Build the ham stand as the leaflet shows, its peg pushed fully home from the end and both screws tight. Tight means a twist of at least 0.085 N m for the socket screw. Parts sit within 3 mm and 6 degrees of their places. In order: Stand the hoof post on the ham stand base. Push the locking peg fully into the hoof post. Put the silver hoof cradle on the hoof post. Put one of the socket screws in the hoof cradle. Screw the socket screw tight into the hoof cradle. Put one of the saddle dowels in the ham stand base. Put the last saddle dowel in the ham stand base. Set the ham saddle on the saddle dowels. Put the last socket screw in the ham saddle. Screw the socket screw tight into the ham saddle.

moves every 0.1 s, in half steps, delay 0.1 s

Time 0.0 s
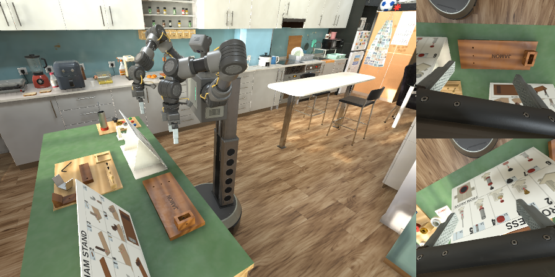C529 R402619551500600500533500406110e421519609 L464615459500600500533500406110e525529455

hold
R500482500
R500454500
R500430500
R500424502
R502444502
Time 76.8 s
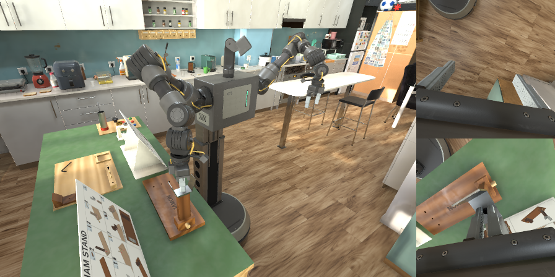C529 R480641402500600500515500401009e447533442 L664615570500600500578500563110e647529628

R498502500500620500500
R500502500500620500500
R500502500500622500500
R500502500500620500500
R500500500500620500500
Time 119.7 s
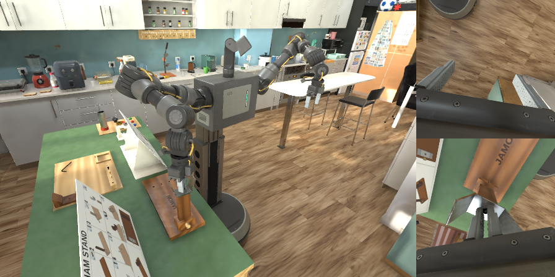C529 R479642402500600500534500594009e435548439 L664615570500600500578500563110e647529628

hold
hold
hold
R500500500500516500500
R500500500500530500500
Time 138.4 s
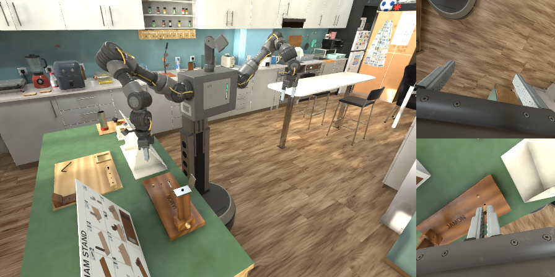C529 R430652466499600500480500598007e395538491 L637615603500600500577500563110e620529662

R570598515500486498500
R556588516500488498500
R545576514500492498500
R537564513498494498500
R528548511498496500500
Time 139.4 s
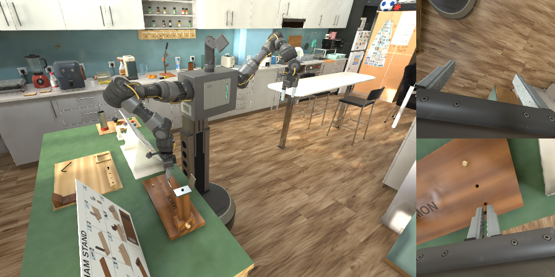C529 R451681470500600500465500594007e409566464 L637615603500600500577500563110e620529662

R500502500
R500506500
R500508500
R498510500
R498512500
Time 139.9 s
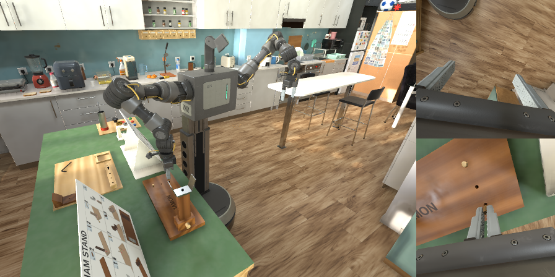C529 R451682470500600500465500594007e410567463 L637615603500600500577500563110e620529662

R500514500
R500512500
R500512500
R500514500
R498516500
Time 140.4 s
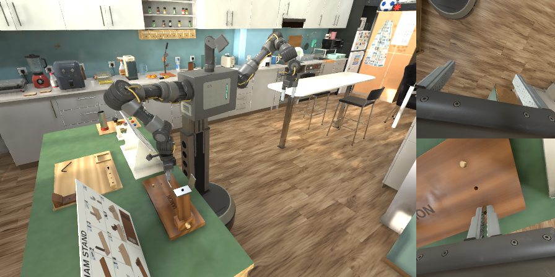C529 R451685470500600500465500594007e410569462 L637615603500600500577500563110e620529662

R498512500
R498510500
hold
R500500500500500500500
hold
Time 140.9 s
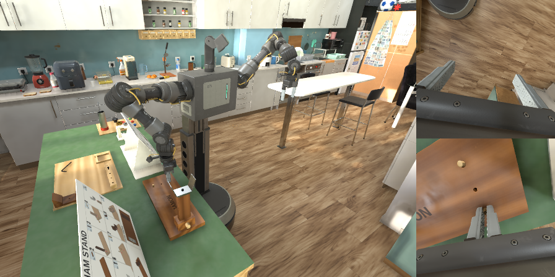C529 R451687470500600500465500594007e411571462 L637615604500600500577500563110e620529662

hold
hold
hold
hold
R498500500500500500513
hold
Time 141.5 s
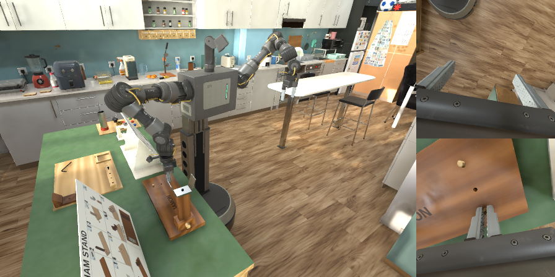C529 R451687470500600500465500594007e411570462 L637615603500600500577500563110e620529662

hold
hold
R502494500
R500476500
R491458496500500500540
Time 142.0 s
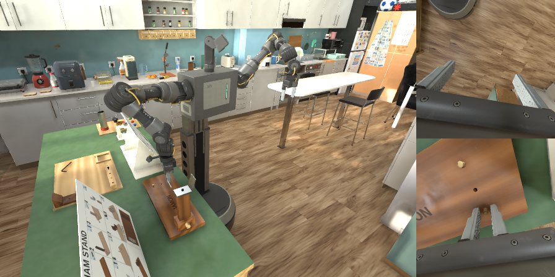C529 R451686470500600500465500594020e411570462 L637615603500600500577500563110e620529662

R460456481500500500540e454462539
R427464467500498502540e437456554
R403476461500496500540e438458560
R395484459500494500530e451456556
R382486457e467450551
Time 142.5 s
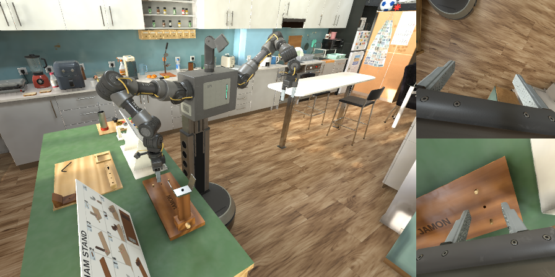C529 R436678464501600500464500593065e399561472 L637615603500600500577500563110e620529662

R376486458500496502500e479454542
R373484461500494502500e485460537
R368484459e489470528
R367486462498494500500e490482522
R367488462498494500500
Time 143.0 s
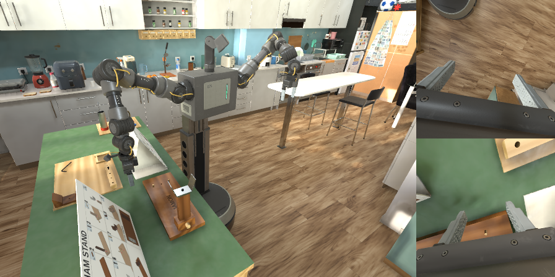C529 R405674453500600500460500591074e393551483 L637615603500600500577500563110e620529662

R367490466500494500500
R370490467500494500500
R370492467500494502500
R370494467498494502500
R368500470498494502500
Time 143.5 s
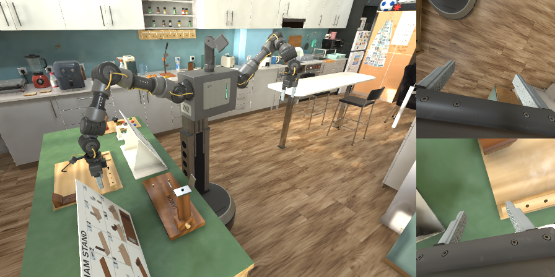C529 R372671445500600500454500589074e390553485 L637615603500600500577500563110e620529662

R369504472498494500500
R381512475500494500500
R399516480500496502500
R420522486500496502500
R441524491498496502500
